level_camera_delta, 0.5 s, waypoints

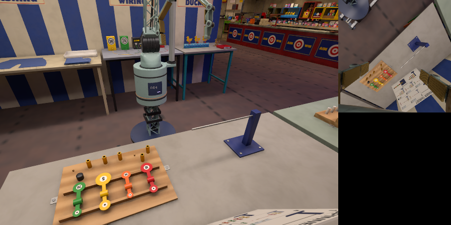R 56 107 703, 7 96 -26, 85 -20 -49, 176. Camera 547, 1 52 86, 100 -1 0

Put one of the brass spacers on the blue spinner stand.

R478514470502554483500
